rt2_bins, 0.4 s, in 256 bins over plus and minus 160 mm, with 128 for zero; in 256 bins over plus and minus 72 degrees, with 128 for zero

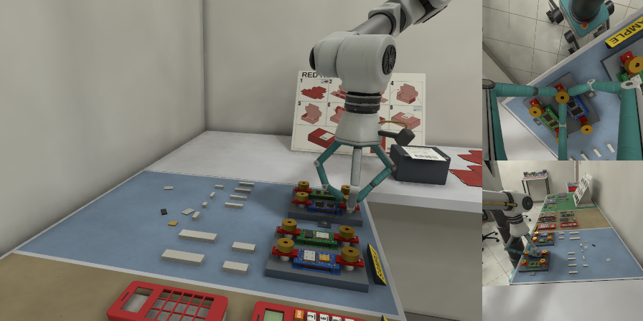R 226 -298 13, 0 -4 -100, 90 44 -2, 22, tips 0 -17 167, 15 9 167, -15 9 167. Base. Camera 308 315 298, 21 -93 -30, -97 -22 2

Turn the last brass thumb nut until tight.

0 128 128 128 129 126 51 248 128 132 126 124 126 126 132 125 127 128 128 128
